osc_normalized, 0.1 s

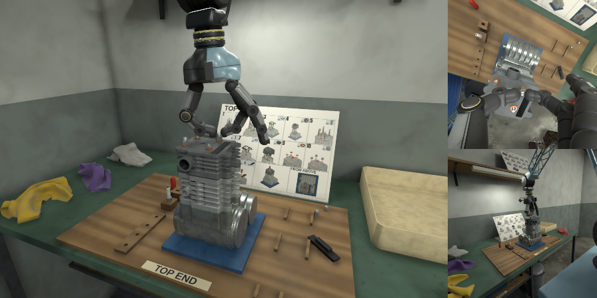R 656 -147 282, 4 -7 -100, 42 -90 8, 6, tips 0 -16 159, 30 94 176, 0 14 162, -30 94 176. Base. Camera 204 -407 442, 82 45 -35, 48 -88 -1

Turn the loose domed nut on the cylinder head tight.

[0.000, 0.000, 0.000, -0.002, 0.002, -0.175, 1.00, 0.000, 0.000, 0.000, 0.000, 0.000, 0.000, 0.000, 0.000, 0.000, 0.000, 0.000, 0.000, 0.000, 0.000, 0.000]
